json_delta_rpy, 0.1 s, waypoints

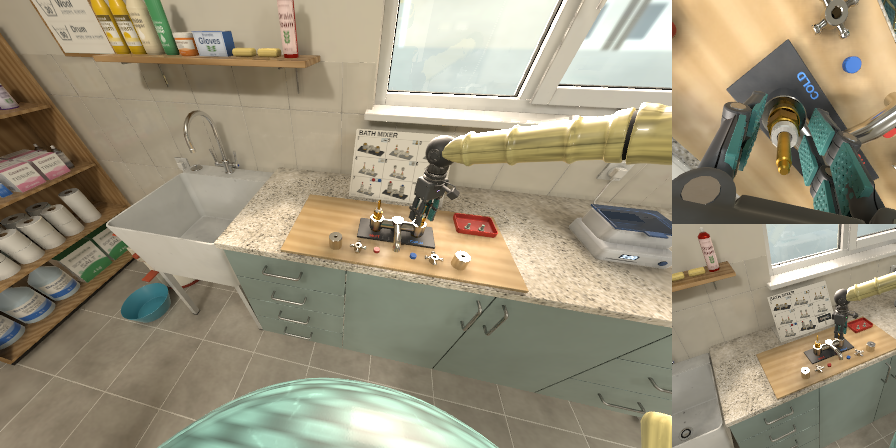R 776 -187 115, -1 -1 -100, -56 83 0, 45. Base. Camera 133 12 611, 74 12 -66, 16 -99 0

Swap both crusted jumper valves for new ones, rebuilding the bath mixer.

{"arm": {"position": {"x": 0.4, "y": 0.0, "z": -1.7}, "rotation": {"roll": 0.4, "pitch": 0.1, "yaw": 38.1}}, "base": {"forward": 0.2, "left": 0.0, "turn_left": 0.0}}
